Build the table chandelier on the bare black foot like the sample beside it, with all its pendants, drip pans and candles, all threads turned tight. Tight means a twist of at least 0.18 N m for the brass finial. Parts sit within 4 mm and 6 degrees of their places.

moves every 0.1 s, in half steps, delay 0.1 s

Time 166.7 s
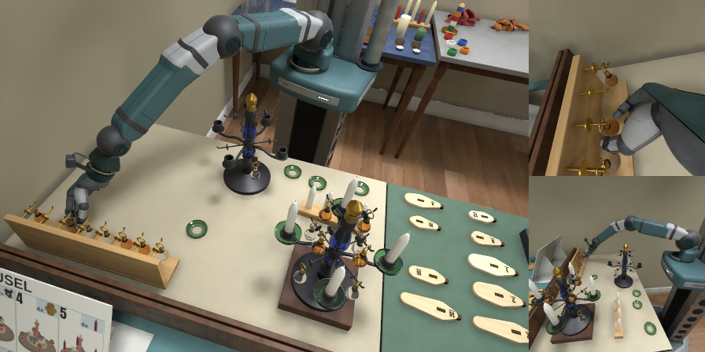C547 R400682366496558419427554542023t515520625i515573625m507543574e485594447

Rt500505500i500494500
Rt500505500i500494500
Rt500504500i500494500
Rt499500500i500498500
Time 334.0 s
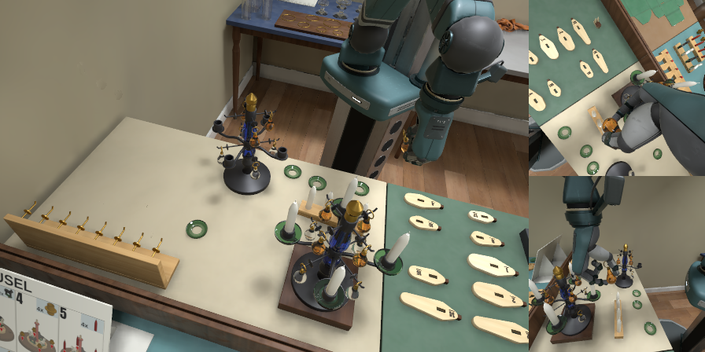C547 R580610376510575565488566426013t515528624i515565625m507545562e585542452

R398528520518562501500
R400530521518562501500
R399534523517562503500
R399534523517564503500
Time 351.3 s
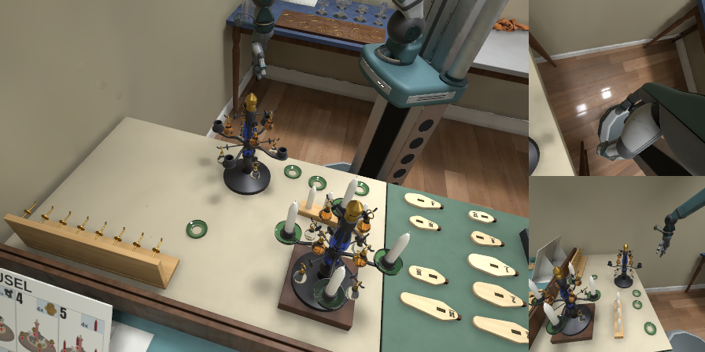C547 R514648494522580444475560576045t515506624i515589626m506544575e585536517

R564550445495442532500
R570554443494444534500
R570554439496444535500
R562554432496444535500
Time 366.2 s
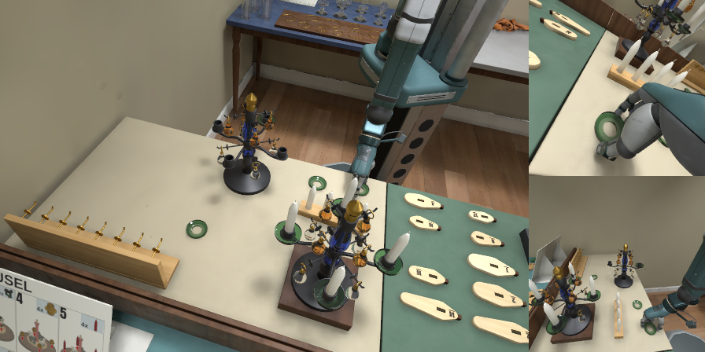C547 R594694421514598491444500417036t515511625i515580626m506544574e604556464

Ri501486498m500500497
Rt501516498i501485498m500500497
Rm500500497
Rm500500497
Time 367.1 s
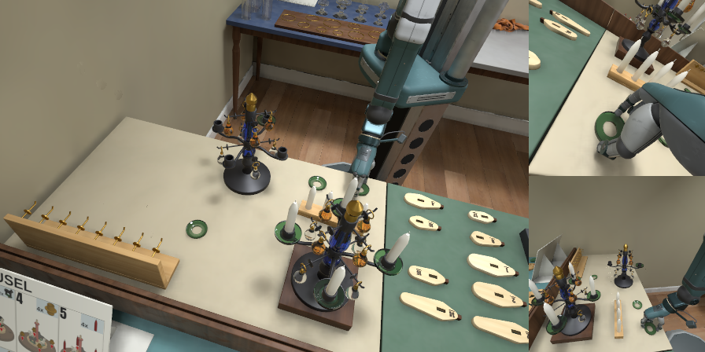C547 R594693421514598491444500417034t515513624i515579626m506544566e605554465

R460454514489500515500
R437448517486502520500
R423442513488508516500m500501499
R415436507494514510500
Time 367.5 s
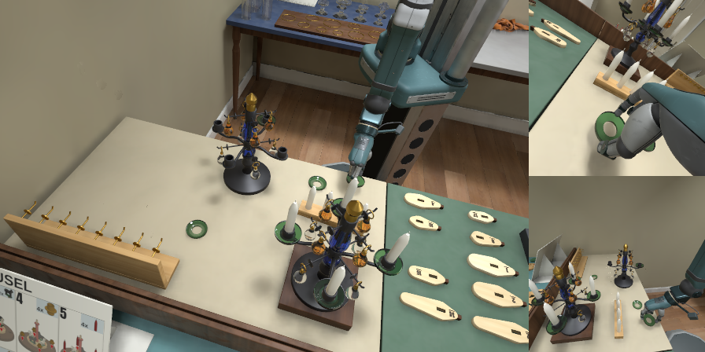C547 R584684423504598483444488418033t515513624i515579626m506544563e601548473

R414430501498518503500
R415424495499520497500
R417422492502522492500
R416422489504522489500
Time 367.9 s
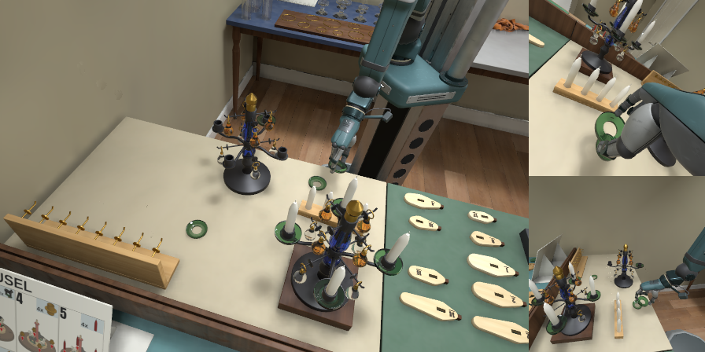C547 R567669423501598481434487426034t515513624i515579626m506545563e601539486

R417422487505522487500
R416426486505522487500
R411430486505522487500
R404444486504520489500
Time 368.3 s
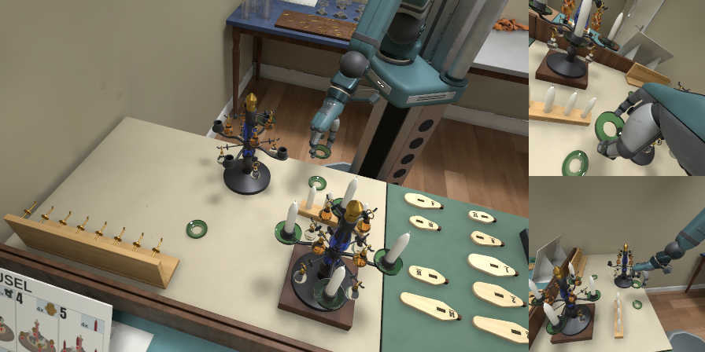C547 R551653420508598484422496437034t515513624i515579626m506545563e601535494

R398464485504518493500
R407488486502512497500
R427508490501506503500
R454514496
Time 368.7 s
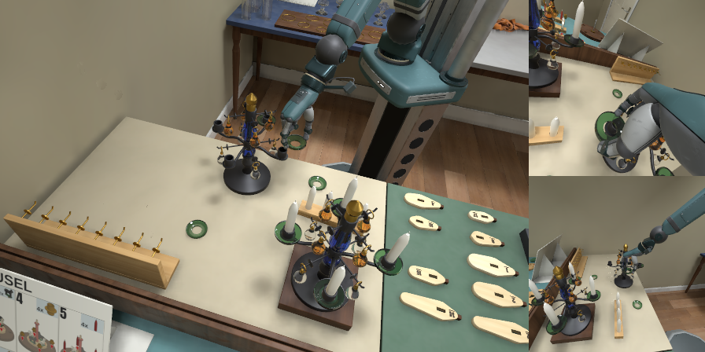C547 R530647416511598485415501447034t515513624i515579626m506545563e594539491

R479510500
hold
R499500502
hold
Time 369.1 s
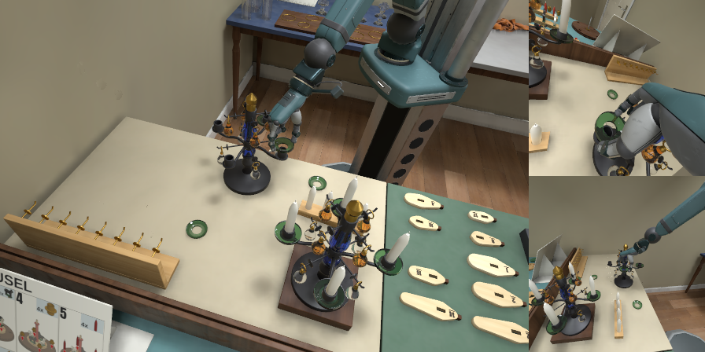C547 R527649416509598485415500447034t515513624i515579626m506545563e592540490

R499500502502498501500
R501502503
R502504501502496501500
R500504500503496502500
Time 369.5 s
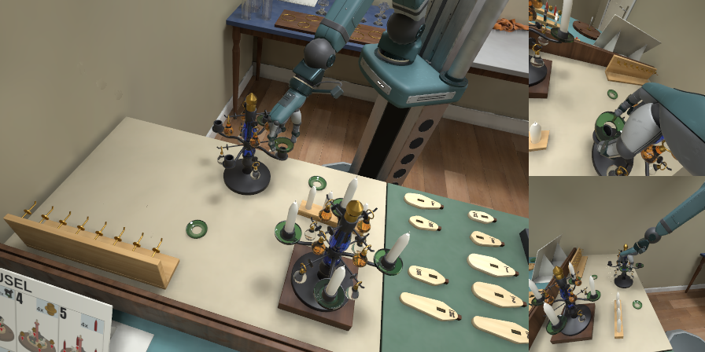C547 R527649417509599486416500446034t515513624i515579626m506545563e592541490

R500504500503496502500
R499504502503496502500
R502508501
R500514500
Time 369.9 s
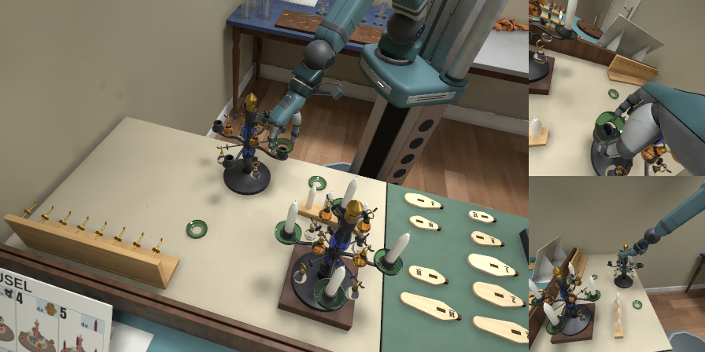C547 R527650417508599489418500443034t515513624i515579626m506545563e592541490

R500520500
R500524500
R502524501
R500518500
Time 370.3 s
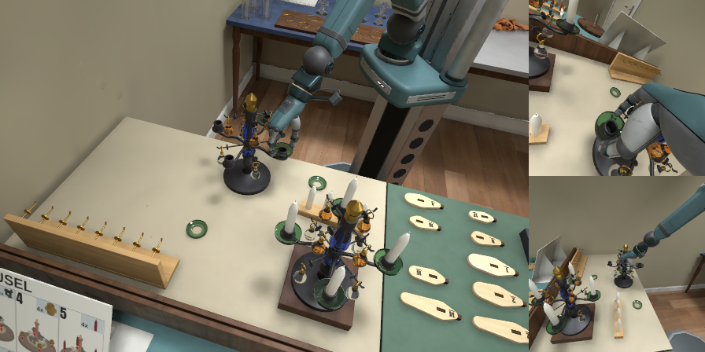C547 R527655417508599489418500443034t515513624i515579626m506545563e590543488

R500510500
hold
hold
R499500502
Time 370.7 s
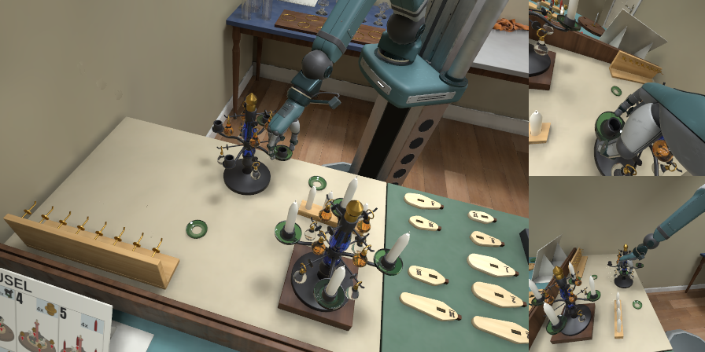C547 R527656417508599489418500443034t515513624i515579626m506545563e590544487

hold
hold
R500500500t500512499i501488499
Rt500504500i500496500
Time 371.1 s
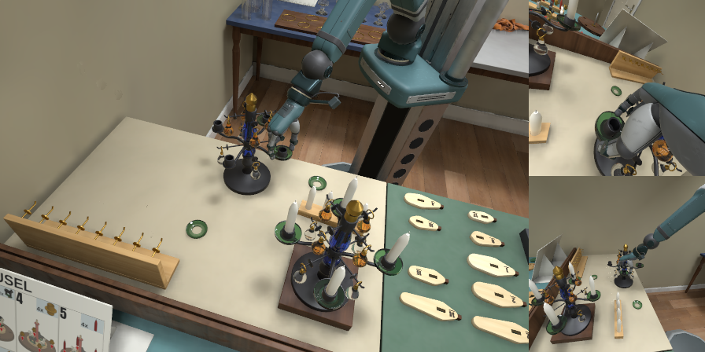C547 R527656417508599489418500443034t515513624i515579626m506545563e590544487

Rt500499500i500501500
Rt500497500i500503500
Rt500495500i500505500
Rt500492500i500509500m500499505
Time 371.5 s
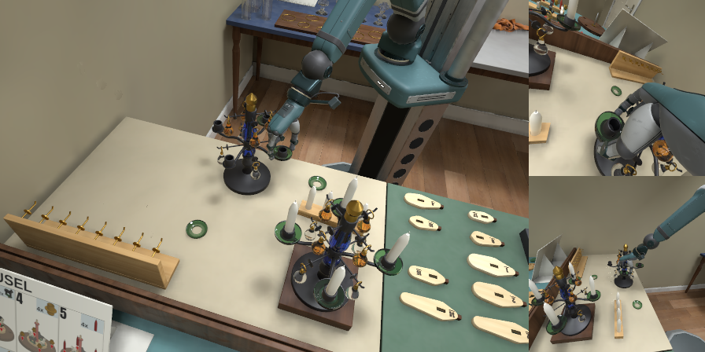C547 R527656417508599489418500443039t515510624i515582626m506545563e589544487

Rt500495500i500507500m500500506
Ri500503500m500500506
Rm500500506
Rm500499505
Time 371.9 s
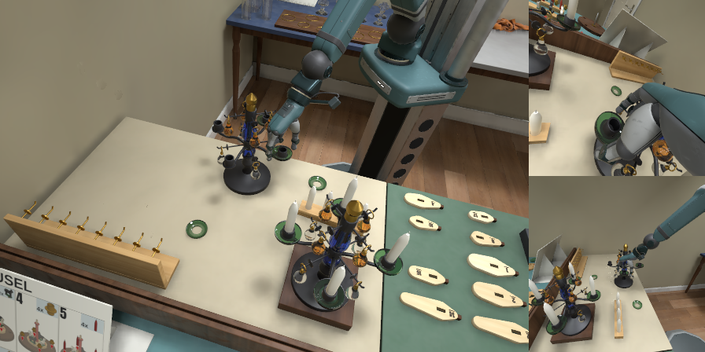C547 R527656417508599489418500443047t515505624i515589626m506544570e590544487

Rm500499504
hold
hold
R497466505t500499500i500502500
R496430511503502499500
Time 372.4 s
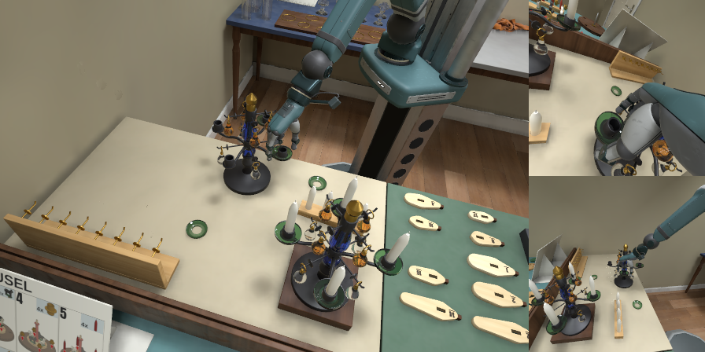C547 R527656417508599489418501443046t515505624i515588626m506543574e590543488

R498404524508504491500
R500400539513506485500
R497402554517510482500
R493410568518512480500
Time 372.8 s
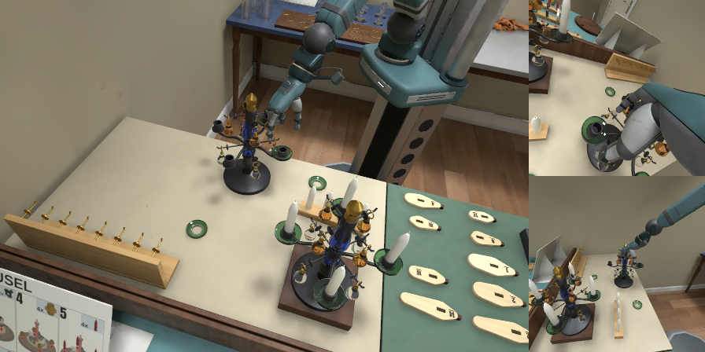C547 R527637423515599495416510446048t515504624i515590626m506543574e597535497

R482426584513514485500
R468446595510514490500
R459474603505516499500
R451496606501516505500
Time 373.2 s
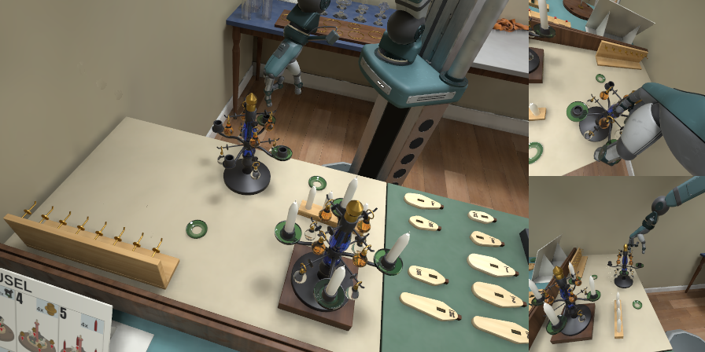C547 R523623440523597501413521457048t515504624i515590626m506543574e600531506

R446516605499516509500
R445530604498514511500
R443542599500514512500
R444548597500516512500
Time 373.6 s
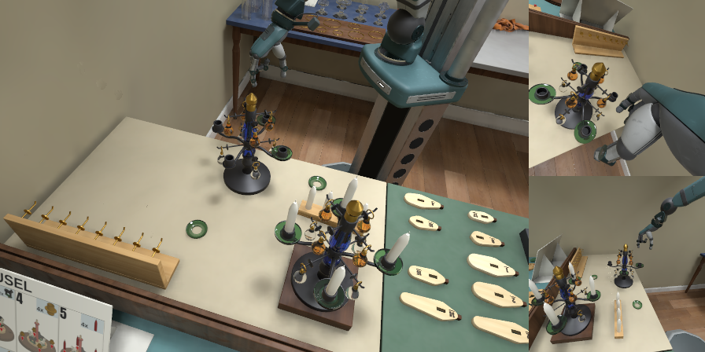C547 R513627461517599498407515467048t515504624i515590626m506543574e599530512

R443552594498518511500
R444556593498518511500
R445560591501516510500
R445562588502516508500
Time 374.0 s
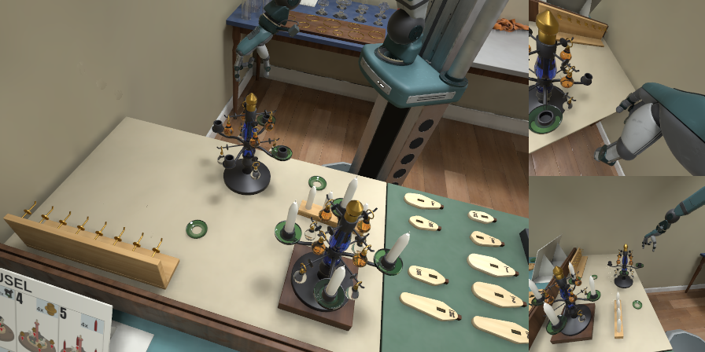C547 R501638480509599495403508478048t515504624i515590626m506543574e591533515

R445564588500516507500
R446566586501516505500
R447568585501516505500
R446570582501516505500
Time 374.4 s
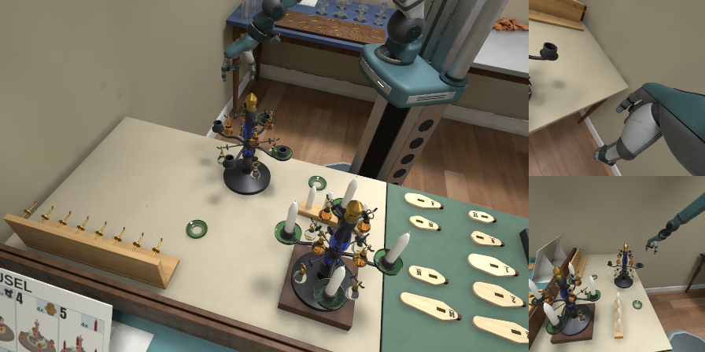C547 R490651497505600495401504490048t515504624i515590626m506543574e579540518

R449572581501516505500
R448570578501514505500
R455564571500512504500
R462554559501510503500
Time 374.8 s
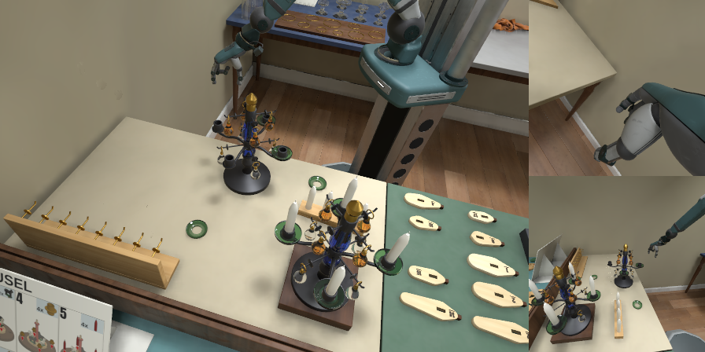C547 R480666513501600495400501500048t515504624i515590626m506543574e567550523

R476532537501506503500
R493512517
hold
hold
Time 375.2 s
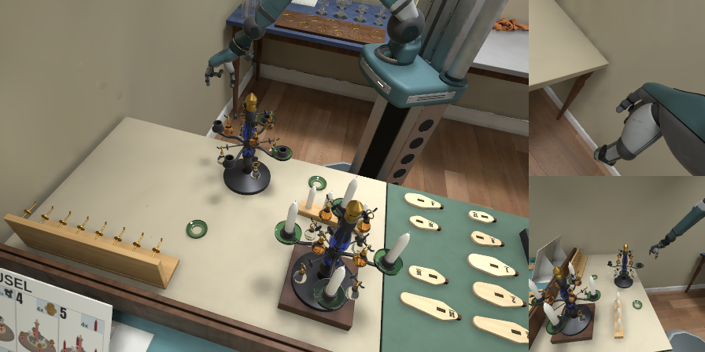C547 R476672519500600496400500504048t515504624i515590626m506543574e564553525

B500500501
B500500510
B500500522
R499500497 B500500530
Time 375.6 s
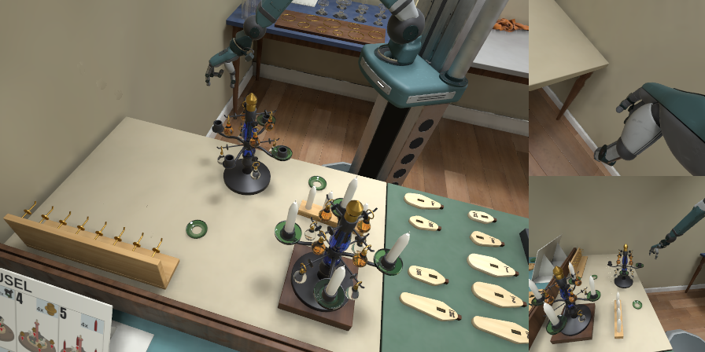C547 R476672517500600496400500503048t515504624i515590626m506543574e564553523

R499500497 B500500523
R499500502 B503500509
B512500500
B524500497
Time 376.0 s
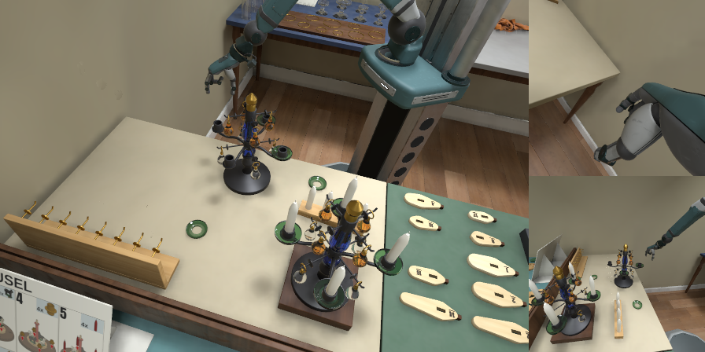C547 R476671507500600496400500497048t515504624i515590626m506543574e562553518

B537499493
B548499489
B556498491
B562498493
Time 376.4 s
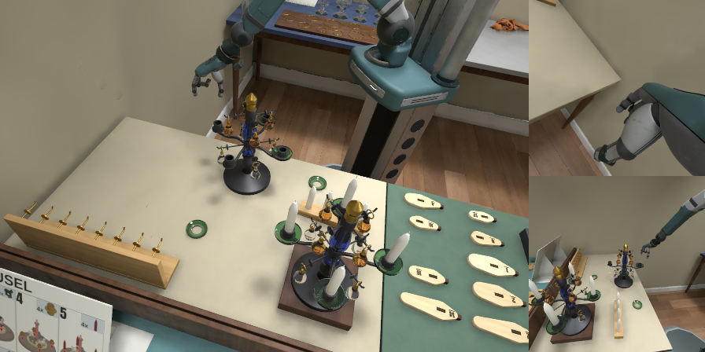C547 R461671500500600496400500496048t515504624i515590626m506543574e545553512

B566498494
B567498496
B563498497
B557498498
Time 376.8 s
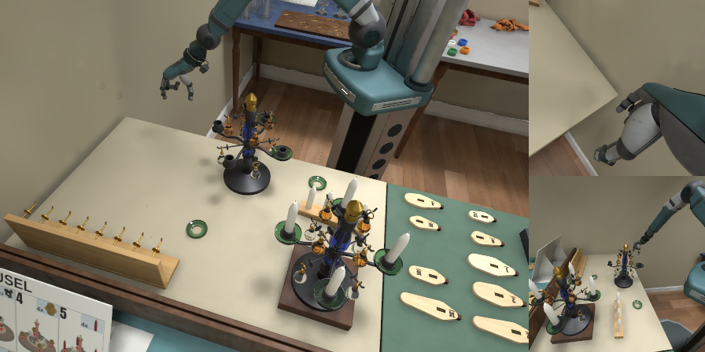C547 R434672493500600496400500497048t515504624i515590626m506543574e519553503

B550498500
B540498501
B528498503
B514498504
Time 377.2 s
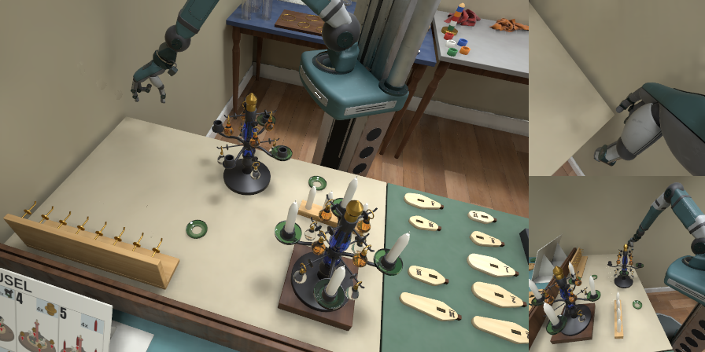C547 R416672487500600496400500498048t515504624i515590626m506543574e502553498

B504498507
B499498514
B499498524
R501500498 B500498536
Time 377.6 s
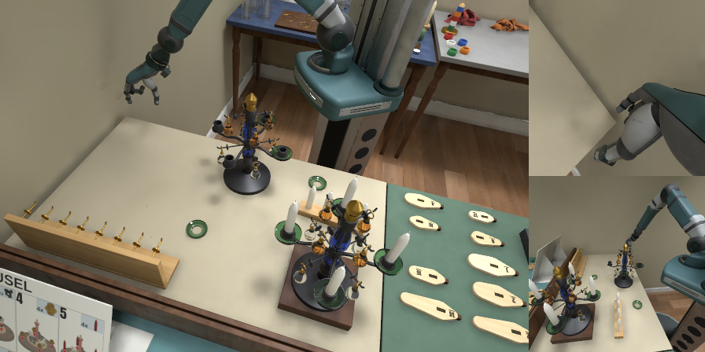C547 R415672482500600496400500495048t515504624i515590626m506543574e502553495

R502500497 B500498547
B500498558
B500498566
R500500500 B501498572
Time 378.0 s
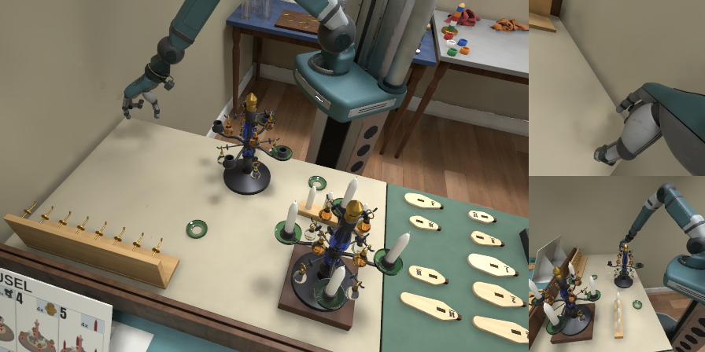C547 R421671458501600496402500481048t515504624i515590626m506543574e505553483

B500498577
R501500498 B500498580
B500498581
B501498579
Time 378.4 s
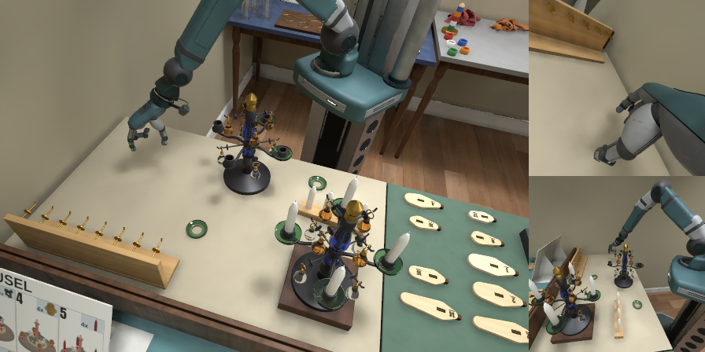C547 R439672419502600496410500456048t515504624i515590626m506543574e513553466

B501498577
B501498572
B501498566
B501498557
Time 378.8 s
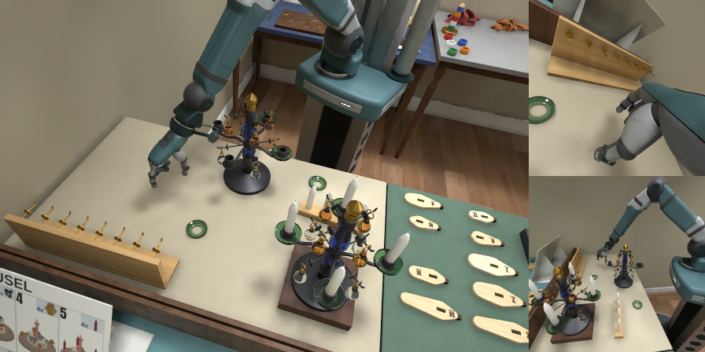C547 R458672394503600496420500440048t515504624i515590626m506543574e524553453

R497500501 B502498547
B502498536
B501498525
R500500500 B501498513
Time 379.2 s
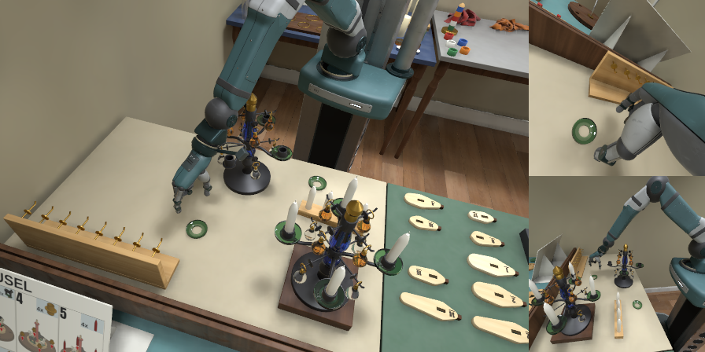C547 R474672379503600497429500430048t515504624i515590626m506543574e530553447

R499498502
hold
hold
hold
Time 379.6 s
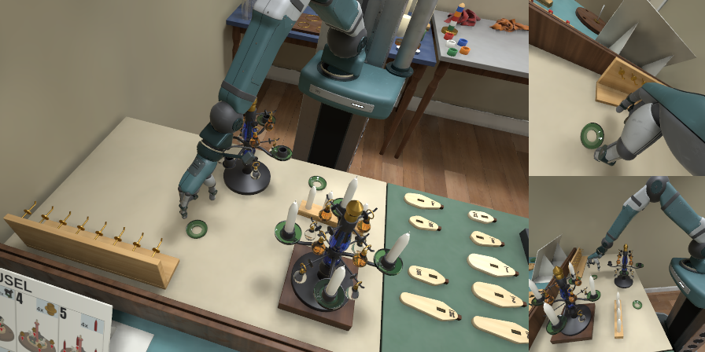C547 R475672378503600497429500430048t515504624i515590626m506543574e530553447

hold
hold
R493530496502496501500 B500500500
R489556491504492505500
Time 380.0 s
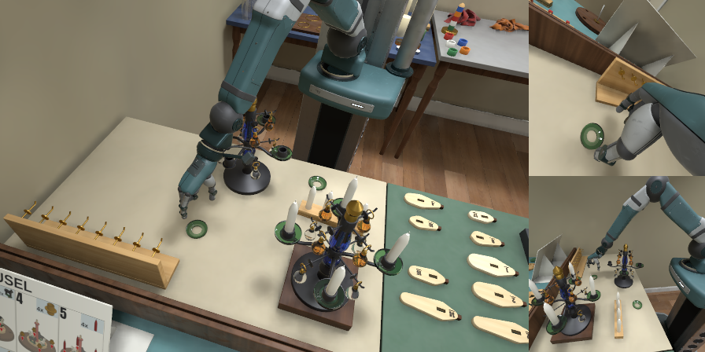C547 R474673378503600497430500429048t515504624i515590626m506543574e530555446

R485564489504492505500
R489552491502494504500
R493530496
hold
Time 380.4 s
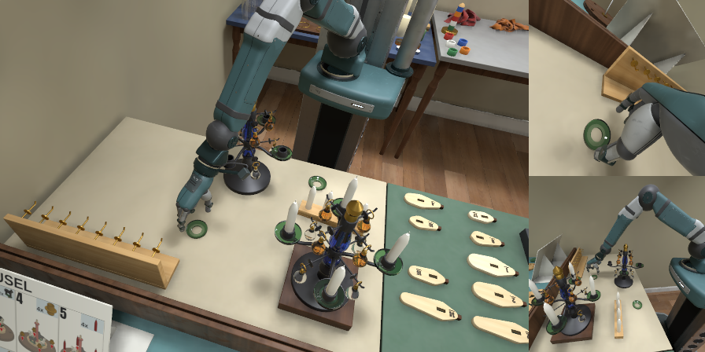C547 R472684377500600500433500426048t515504624i515590626m506543574e526563442

hold
hold
hold
R500516500
R500532500
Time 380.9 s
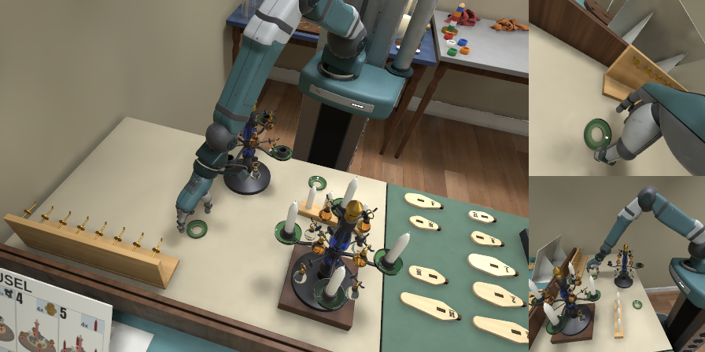C547 R472685377500600500433500426048t515504624i515590626m506543574e525563441

R500542500500498500500
R502542501
R502534501
R500520500500500500500
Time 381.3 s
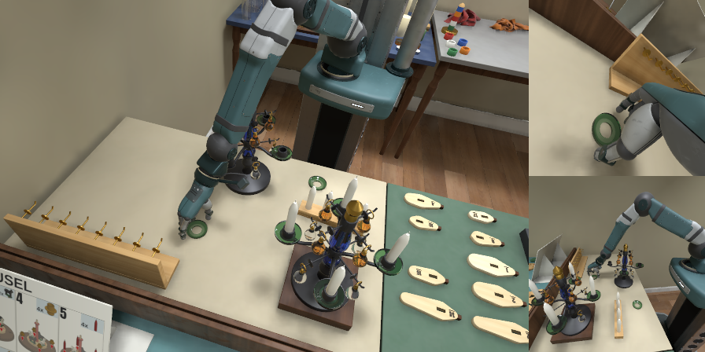C547 R472694377500600500433500426048t515504624i515590626m506543574e523569439

R500510500
hold
hold
Rt500505500i500497500
hold
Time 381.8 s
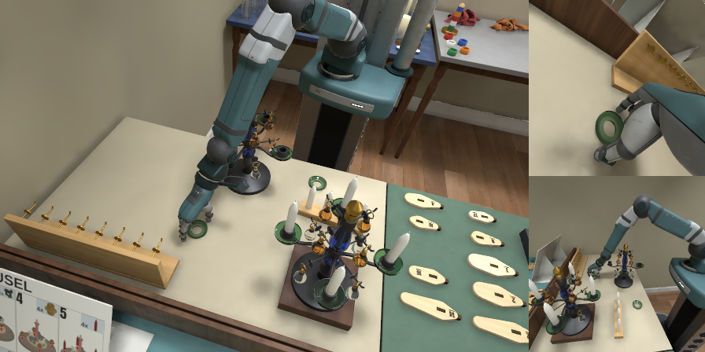C547 R472695377500600500433500426047t515505624i515590626m506543574e523570438

hold
Rt500504500i500497500
Rt500504500
Rt500504500i500497500
Rt500504500i500497500
Ri500496500
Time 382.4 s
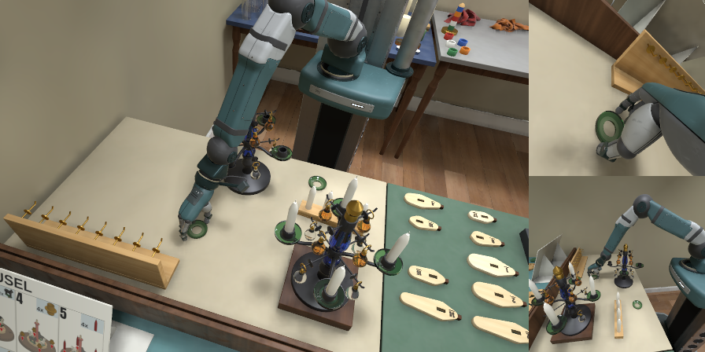C547 R472695377500600500433500426038t515511624i515586626m506543574e523570438

Rt500503500
Rt500503500i500496500
Rt500503500i500496500
Rt500498500
Rt501502500i501498500
Rt501508499i501493499m500500498
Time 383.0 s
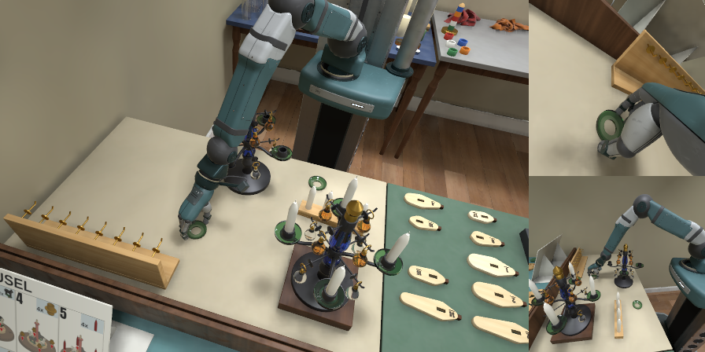C547 R472695377500600500433500426035t515513624i515583626m506543574e523570438

Rt501514498i501488499m500500497
Rt501514498i501487499m500500497
Rt500515498i501485499m500500497
Rm500500497
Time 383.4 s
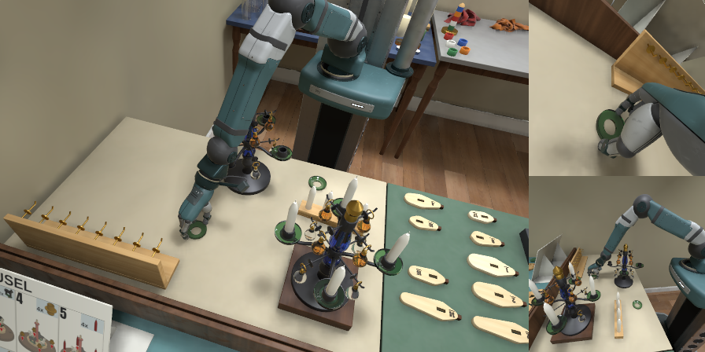C547 R472695377500600500433500426032t515516624i515581625m506543571e523570438

Ri501485498m500500497
Rt501515498m500500497
hold
R500498500m500500497
R499484502
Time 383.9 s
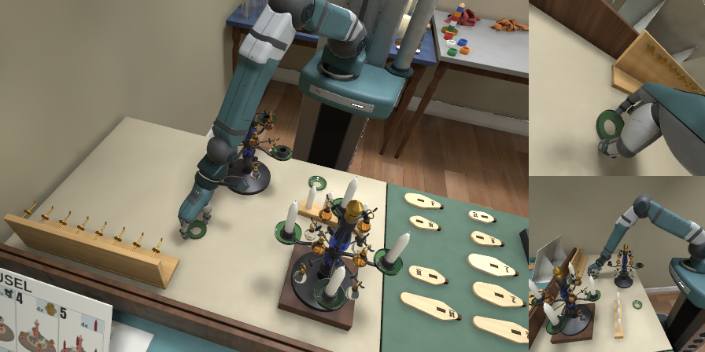C547 R472694377500600500433500426032t515515624i515581625m506543566e523570438

R496468502502498501500
R482450511507494504500m500501498
R471438522513490505500
R469424538512492503500
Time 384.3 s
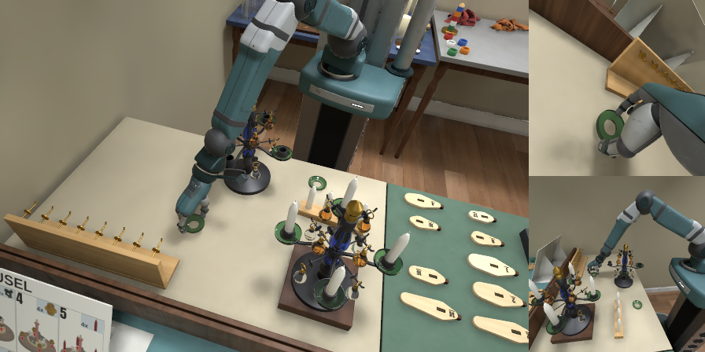C547 R469685379498600505436502423032t515515624i515581625m506544564e524564442

R473416551511500497500
R480414562507510492500
R486414568504518489500
R494416570501524487500
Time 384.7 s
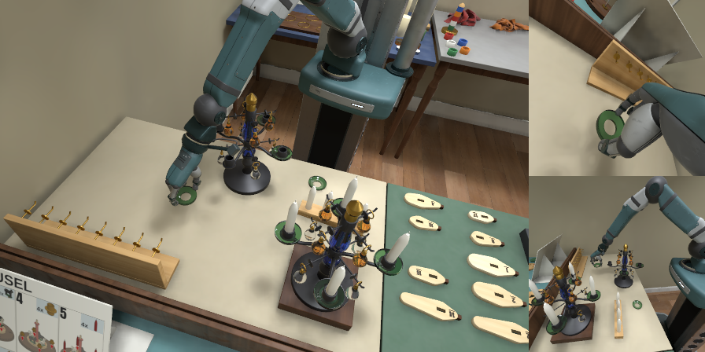C547 R465668391502599510432509427032t515515624i515581625m506544563e527551452

R498418572499528486500
R502422577499530486500
R509428581498528487500
R516438588497526494500
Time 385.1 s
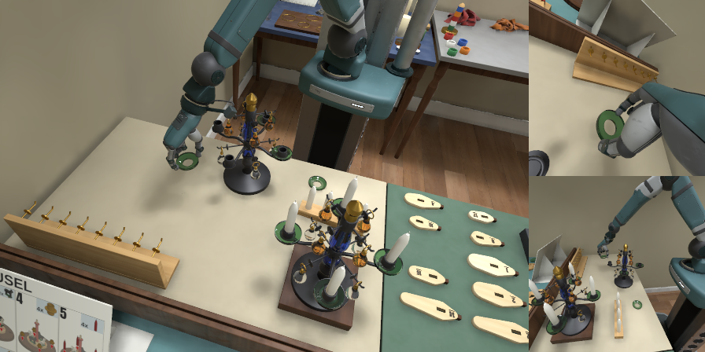C547 R466651406513599507420515442032t515515624i515581625m506544563e535539465

R524452595495524497500
R533470600496518502500
R541488602495512509500
R545506598496506514500
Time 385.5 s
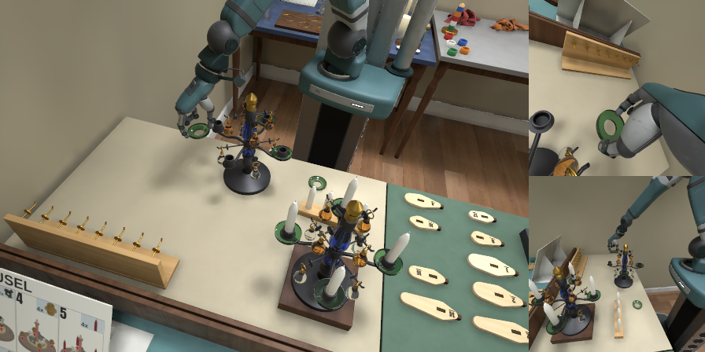C547 R473644426511599501413511452032t515515624i515581625m506544563e546530477

R544518588497502517500
R536522567499500513500
R526520547501498510500
R513512526501498505500
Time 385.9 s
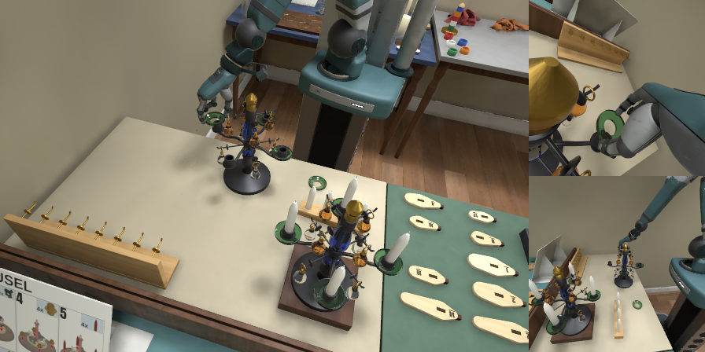C547 R481648440501600500412501453032t515515624i515581625m506544563e553527484

hold
R499500502
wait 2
R500502500499502497500
R499504502499504497500
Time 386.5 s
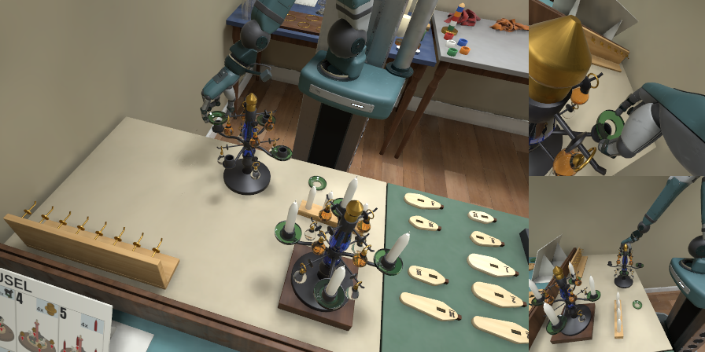C547 R482649441500600500412500452032t515515624i515581625m506544563e554527484

R499506502499504497500
R499508502499502497500
R499512502
R500518500
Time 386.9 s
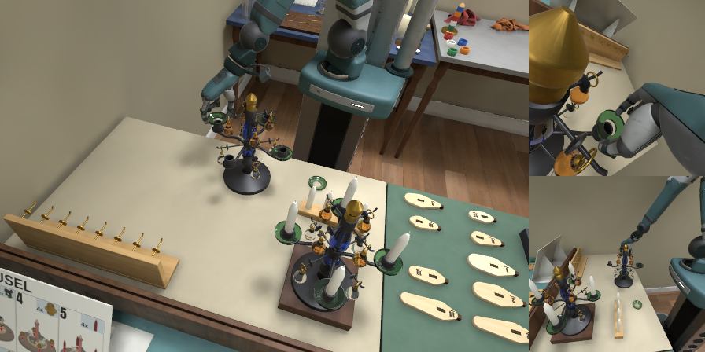C547 R481650441502600500411502454032t515515624i515581625m506544563e552528483

R500524500
R500524500
R502522501
R502516501
